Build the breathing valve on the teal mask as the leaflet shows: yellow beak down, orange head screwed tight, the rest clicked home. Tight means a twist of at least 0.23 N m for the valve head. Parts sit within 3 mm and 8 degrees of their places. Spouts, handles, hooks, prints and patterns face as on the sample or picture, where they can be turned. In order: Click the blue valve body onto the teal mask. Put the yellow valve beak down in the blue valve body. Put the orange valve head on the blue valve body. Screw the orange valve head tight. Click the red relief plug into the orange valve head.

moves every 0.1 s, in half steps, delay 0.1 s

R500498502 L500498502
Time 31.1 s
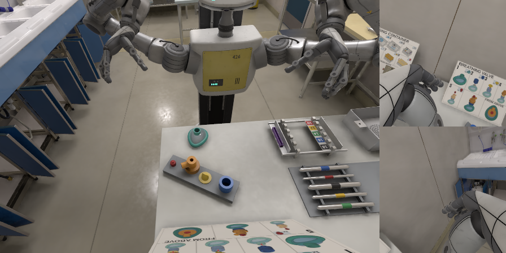C547 R443583391532568433407507463104t509490633i525612635m507613635r489613631e392575489 L576581366430561463448493585104t509510633i525388635m507387635r489387631e673590417

hold
Rr500489501
Rr499455493
Ri501500500r499438468
Rr500449443
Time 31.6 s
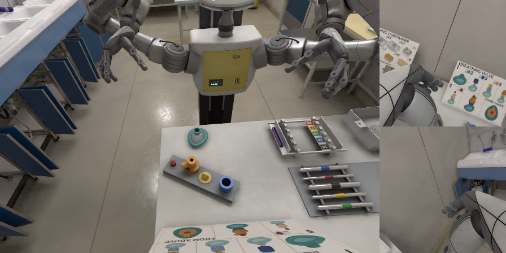C547 R443583390532568433407507463104t509490633i525612635m507613635r488579628e392575489 L576580366430561463448493585104t509510633i525388635m507387635r489387631e672590416

Rr500478451
hold
Rr501501493
hold
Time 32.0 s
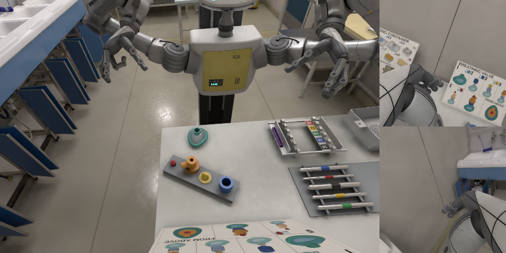C547 R443583390532568433407507463104t509490633i526612635m507613635r488543572e392575489 L576580366430561463448493585104t509510633i525388635m507387635r489387631e672590416

hold
Lr499511501
Lr499545493
Li501500500r500562468
Lr501551444
Lr502522452
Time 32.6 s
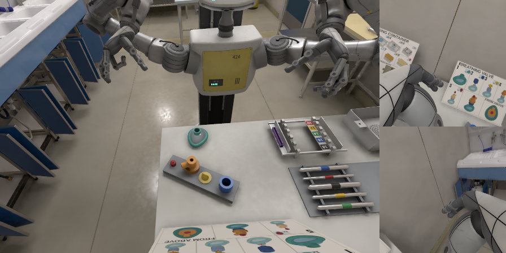C547 R443583390532568433407507463104t509490633i526612635m507613635r489544571e392575489 L576580366430561463448493585104t509510633i525388635m507387635r487421628e672590416

hold
Lr500499492
Rt500502501i500499500
R504500499500502498500t501506501i500496501m500496500
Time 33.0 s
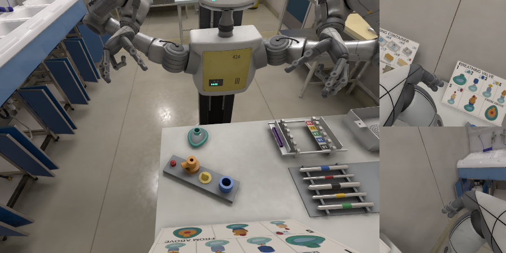C547 R443583390532568433407507463104t509490633i526612635m507613635r489544571e392575489 L576580366430561463448493585104t509510633i526388635m507387635r489457572e672590416

R509502496501504496500t501509501i500493500m500493500
R518508486507510493500t502509500i500491500m500490500
R528512476510516490500i500490500m500490500
R533514471512518488500i500490500m500490500
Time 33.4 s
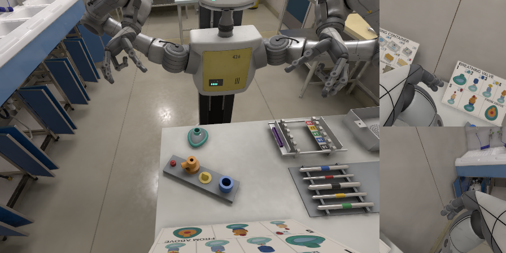C547 R445584389531568434406511467089t510499635i526604636m506605635r489544571e390573483 L576580366430561463448493585104t509510633i526388635m507387635r489456571e672590416

R528514474510516486500t501503499i500490500m500490500
R523514479510516486500t501507500i500496500m500495500e492536328
R523512483510516488500t501505500i500496500m500495500e507516366
R530512478510516490500t501504500m500496500e522482410
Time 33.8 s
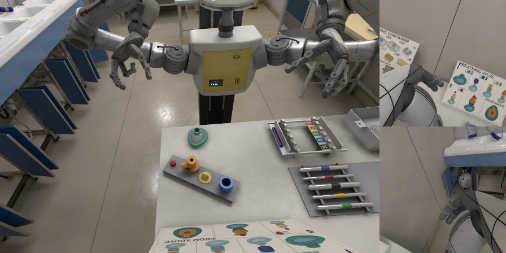C547 R451588383530570435405523480072t511505634i526592636m506593635r489544571e387576448 L576581366430561463448493585104t509510633i526388635m507387635r489456571e672590416

R536514475512518488500t501504500e528466434
R538516473513520485500t500501500m500499500e532468435
R539520468515524485500t500511500i500495500m500495499r500500499e536470430
R542524464517526483500t500502500i500499500m501500500r501500500e541474427
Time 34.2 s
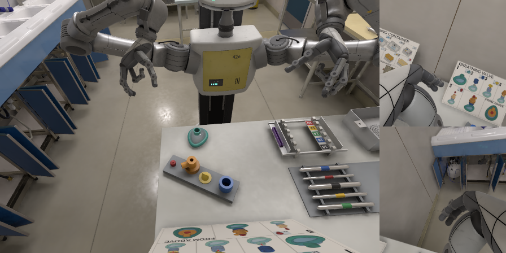C547 R458591378528573438406533496064t512510634i526590636m506590635r489544571e392571432 L576580366430561463448493585104t509510633i526388635m507387635r489456571e672589416

R546524461519528482500t500505500i500498500m500499500e542472433
R546524461521526482500t500497500i500503500m500502501r500500501e542472443
R546522463519526480500i500502500e542472453 L501498504
R546522463519528480500m500501500e542474455
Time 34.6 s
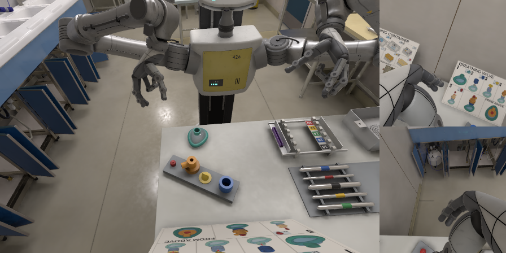C547 R466596370526577442411542517057t513515634i526587636m507588635r490544571e401564417 L576580366430561463448493585104t509510633i526388635m507387635r489456571e672589416

R546522463519528482500e544480453
R546522461519526482500e541492449
R546524461519526482500
R544524463519528482500
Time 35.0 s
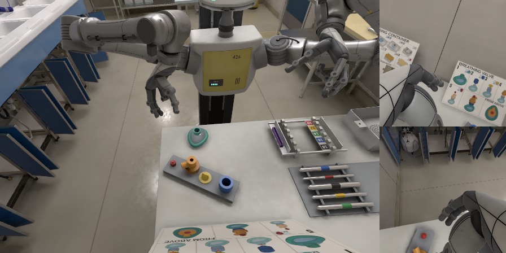C547 R476602362525582449423549542061t512512634i526589636m507589635r489544572e410560407 L576580366430561463448493585104t509510633i526388635m507387635r489456571e673589417

R544522463519528484500
R546520463519526484500
R546520461519526484500
R546522461519528484500
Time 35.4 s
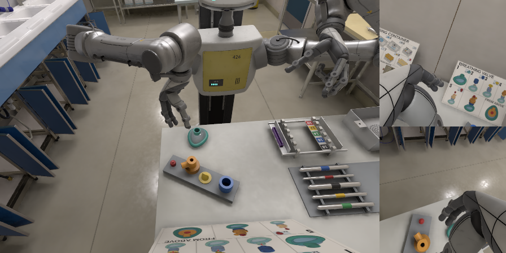C547 R487607352525587458443549566061t512512634i526589636m507589635r489544572e419562396 L576580366430561463448493585104t509510633i526388635m507387635r489456571e673589417

R546522463519528484500
R544520463519528484500
R544520463519528484500
R546520463518530486500
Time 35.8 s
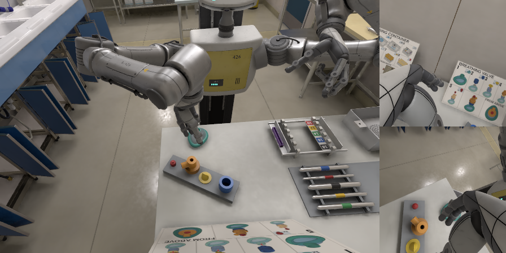C547 R497612344527590466464542583061t512512634i526589636m507589635r489544572e428567386 L576581366430561463448493585104t509510633i526388635m507387635r489456571e673589417

R546522465518530486500
R544522465520530486500
R542522466520530486500e539530468
R542524466518530486500
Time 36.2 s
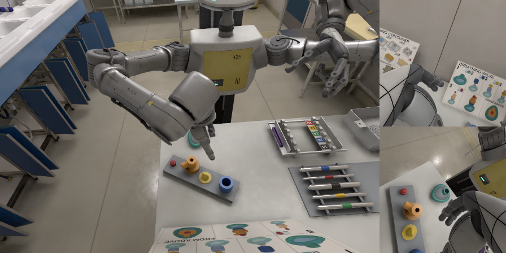C547 R508617336529592474488530595061t512512634i526589636m507589635r489544572e436574378 L576580366430561463448493585104t509510633i526388635m507387635r489456571e673589417

R541530468518530486500
R539534470518530486500
R532540474516530487500
R525546481516530489500
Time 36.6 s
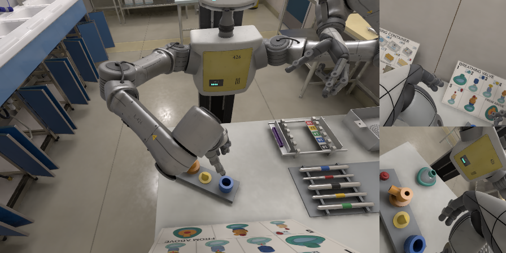C547 R517624329532593481513516598061t512512634i526589636m507589635r489544572e443581372 L576580366430561463448493585104t509510633i526388635m507387635r489456571e673589417

R516546489516528489500
R509542494513524492500
R502530498507516495500
R498518502505510495500
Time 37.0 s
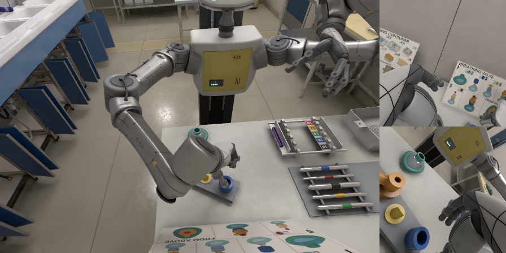C547 R522634325535593485533502594061t512512634i526589636m507589635r489544572e443590370 L576581366430561463448492585104t509510633i526388635m507387635r489456571e673589417

hold
hold
hold
hold
hold
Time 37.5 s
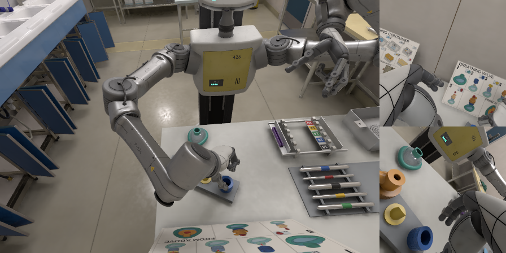C547 R522636325536592486537499593061t512512634i526589636m507589635r489544572e442592370 L576580366430561463448492585104t509510633i526388635m507387635r489456571e673589417

hold
R499498504
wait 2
R498500502
R496510503
R496522501498502500500
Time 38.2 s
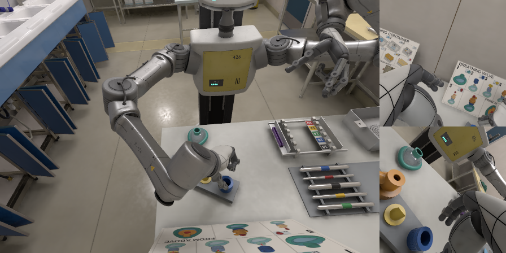C547 R522636325536592486537500593061t512512634i526589636m507589635r489544572e441592370 L576580366430561463448493585104t509510633i526388635m507387635r489456571e673589417

R498538500
R498548500t500502500i500498500m500498500
R498542502t501505500i500495500m500495500
R498530502m500495500
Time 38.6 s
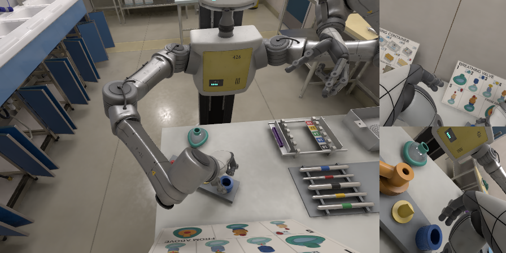C547 R521643325536592485538500592061t512512634i526589636m507589635r489544572e440596370 L576580366430561463448493585104t509510633i526388635m507387635r489456571e673589417

R498514502t501504500i500495500m500495500
Rt501504500i500495500m500495500
Rt501504500i500495500m500495500
Rt501504500i500494500m500495500
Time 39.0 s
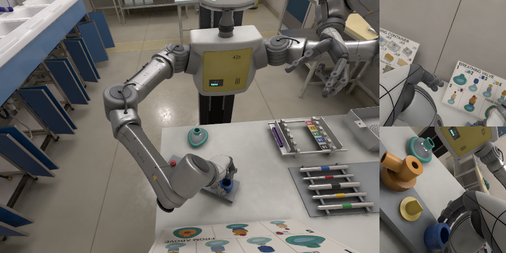C547 R521648325536592485538500592048t513518634i526582636m507582635r489544572e440598370 L576580366430561463448493585104t509510633i526388635m507387635r489456571e673589417

Rt501504500i500494500m500495500
Rt500499500i500494500m500495500
Rt501509499i499496499m500496499r500500499
Rt502527494i498488497m500489496r500500497
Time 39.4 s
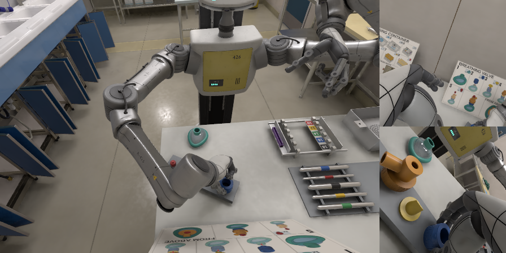C547 R521648325536592485538500592041t514520634i526577636m507577636r489544572e440598370 L576580366430561463448493585104t509510633i526388635m507387635r489456571e673589417

Rt505543485i498481494m499482493
R498494502t505545482i498478493m499480491r500500497
R498488502t505546482i497475492m499477491r500500497
R498480502t505545482r500500497
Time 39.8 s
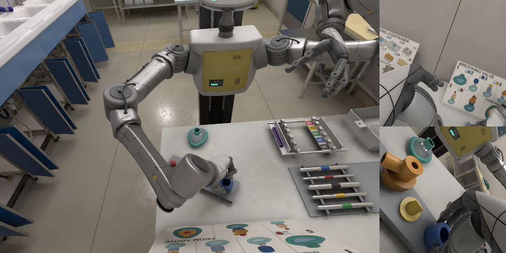C547 R521648325536592485538500592036t514524634i526576636m506576635r489544568e440598370 L576581366430561463448492585104t509510633i526388635m507387635r489456571e673589417

R501470504500502500500t505545482r500500497
R499458506500508500500t505545481r500501497
R496452513498514500500t505545481r500501497
R487454537496522501500t505545482r500501497
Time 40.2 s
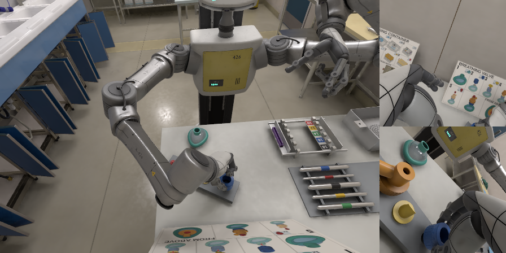C547 R521644325536592485539500592036t514523634i525576636m506576635r489544565e439595371 L576581366430561463448492585104t509510633i526388635m507387635r489456571e673589417

R479462563496530499500t505545482
R471476583498534498500t505545481m500477490r500501498
R467492594500536498500t505545481
R464498600500536498500t505545482r500501499
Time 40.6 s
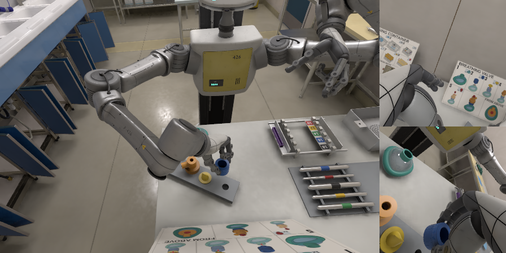C547 R517635336531592474558503581036t514523634i525576636m506576635r489545561e424589380 L576580366430561463448492585104t509510633i526388635m507387635r489456571e673589417

R464492600500534498500t505545482
R464484600502534498500t504545482
R462476599504534497500t504545482
R461472597504532497500t504545482
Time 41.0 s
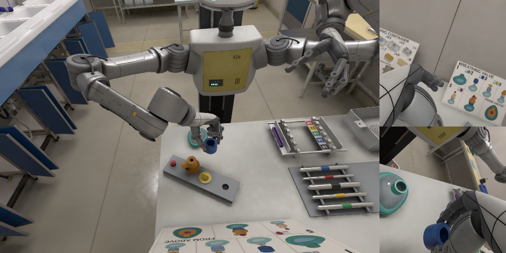C547 R510634354525591467575504565036t514523634i526576636m507576635r489546560e406584397 L576580366430561463448492585104t509510633i526388635m507387635r489456571e673589417

R462470593504532499500t504545481
R465480584504528499500t504545481
R471496571504524499500t504545482
R482512544504516499500t504545482
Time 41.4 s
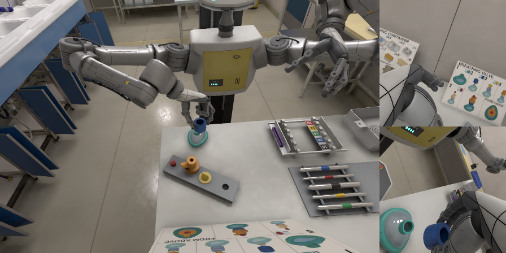C547 R501628376516591462590502543036t514523634i526576636m507576635r489546560e395578417 L576580366430561463448492585104t509510633i526388635m507387635r489456571e673589417

R493518520504510499500t504545482
R499512506t504545481
Rt504545481
Rt504545482
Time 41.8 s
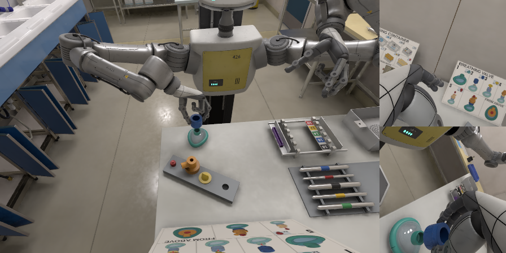C547 R499631381513592463594500535036t514523634i526576636m507576635r489546560e392578423 L576581366430561463448492585104t509510633i526388635m507387635r489456571e673589417

Rt504545482
R500500502t504545482
R500508502t504545481
R500516502t504545481
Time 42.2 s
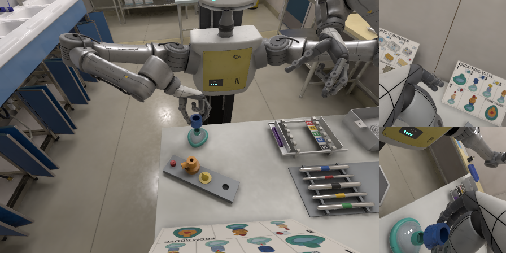C547 R499631382513592463594500535036t514523634i526576636m507576635r489546560e392578423 L576580366430561463448493585104t509510633i526388635m507387635r489456571e673589417

R501522504t504545482
R501524504t504545482
R500522502t504545481
R500520502t504545481
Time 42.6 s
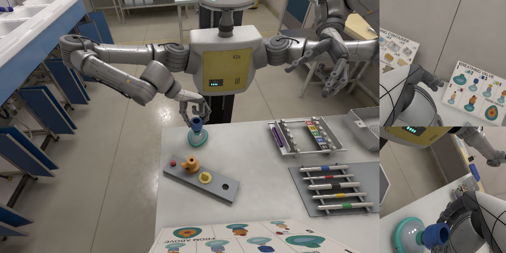C547 R499636382514592463594500535036t514523634i526576636m507576635r489546560e392580422 L576580366430561463448493585104t509510633i526388635m507387635r489456571e673589417

R500518502t504545482
R500518502t504545482
R500518500t504545481
R502522498t504545481m499478491
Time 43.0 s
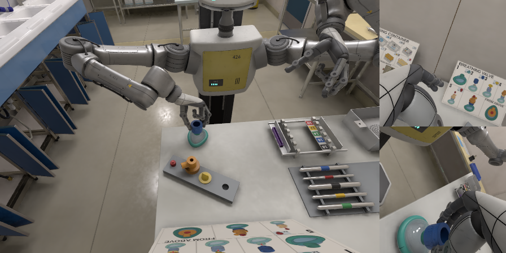C547 R499639382514592463594500535036t514523634i526576636m507576635r489546560e392581421 L576580366430561463448493585104t509510633i526388635m507387635r489456571e673589417

R502526498t505546481e506502487
R499528496t506546481
Rt506547481
Rt506547482
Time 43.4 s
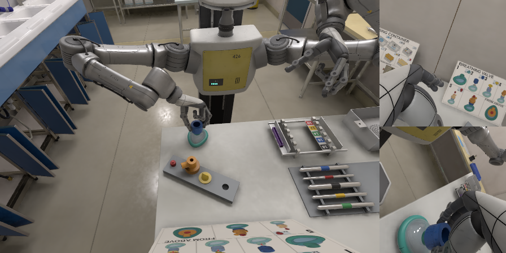C547 R499641381514592462594500535036t514522634i525575635m506574634r489546560e392580421 L576580366430561463448493585104t509510633i526388635m507387635r489456571e673589417

R498516498t506547481
R498508500t506547481
R496500501t506547481
R496492503t506547482
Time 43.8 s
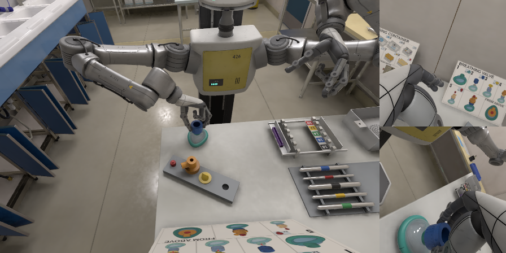C547 R499640381514592463594500535036t514522634i525575635m505574634r489546560e392581421 L576581366430561463448492585104t509510633i526388635m507387635r489456571e673590417

R496488503t506546481
R499484504t506546481
Rt506546481m500478491
R501494504t506546481
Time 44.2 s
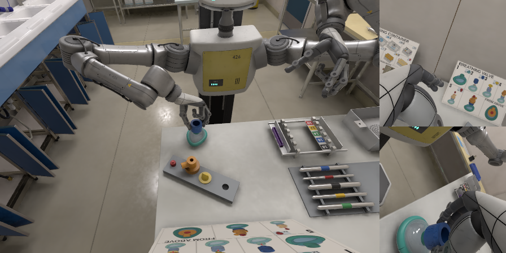C547 R499639382514592463594500535036t514523634i525575635m506575634r489546560e392580422 L576580366430561463448493585104t509510633i526388635m507387635r489456571e673589417

Rt506546481
Rt506546481
Rt504536489i498482495m500483494
R500502502t501513498i499494499m500494499
R500506502t500499500i500501500m499500500
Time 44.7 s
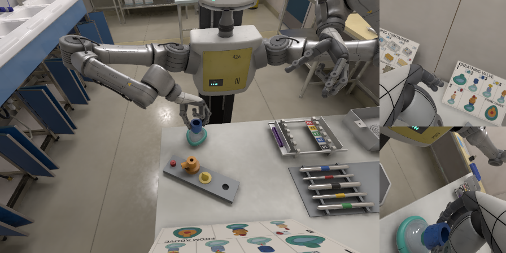C547 R499638382514592463594500535036t514522634i526575635m506575635r489546560e392580422 L576580366430561463448493585104t509510633i526388635m507387635r489456571e673589417

R500508502m500500499
Ri500501500m500501500
R500500502t500501500i500501500m500501500
R500500502t500499499i500503500m500503500
Rt499495499i500506500m500507500r500499503
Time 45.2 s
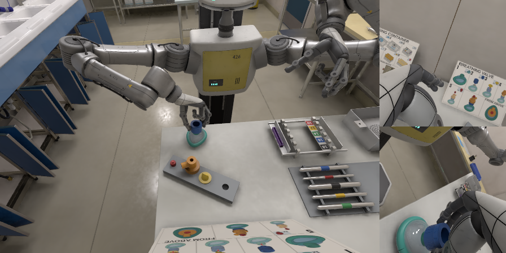C547 R499640382514592463594500535041t513519634i526577636m506577635r489546560e392580421 L576580366430561463448493585104t509510633i526388635m507387635r489456571e673589417

Rt499493499i500509500m501510500r500498506
Rt499493500i500508500m501508500r500497507
Rt499497500i500504500r500499506
Rt500501501r500500505
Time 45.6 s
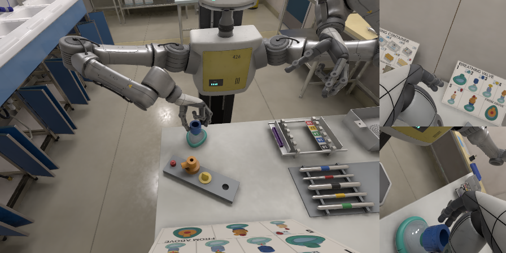C547 R499640382514592463594500535058t512513633i526586636m507587635r489544566e392580421 L576580366430561463448493585104t509510633i526388635m507387635r489456571e673589417

Rr500500503
hold
Rt500501500
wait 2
R500486502
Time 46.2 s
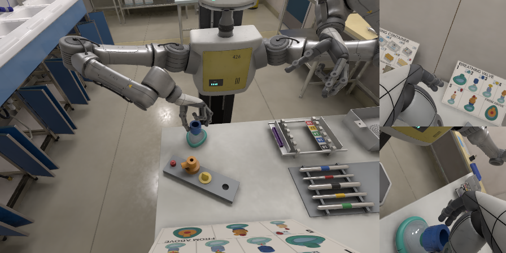C547 R499640382513592463594500535058t513514634i526587636m507588635r489543571e392580421 L576580366430561463448493585104t509510633i526388635m507387635r489456571e673589417

R502472500
R503452493500502500500
R503440481500506500500
R506460446502512500500
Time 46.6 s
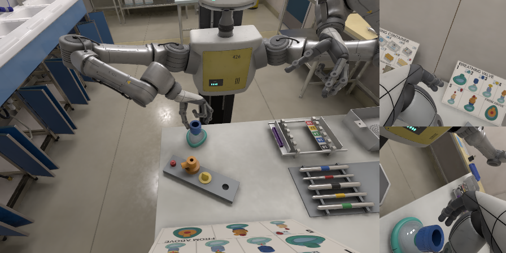C547 R499634381513592463594500534058t513514634i526587636m507588635r489543571e393579422 L576580366430561463448493585104t509510633i526388635m507387635r489456571e673589417

R512490410506520499500
R513508394512526498500e535500436
R513512394514530497500t500502500i500498500m500499500e537498438
R511508404516532499500t501505500i500495500m500495500e538498442
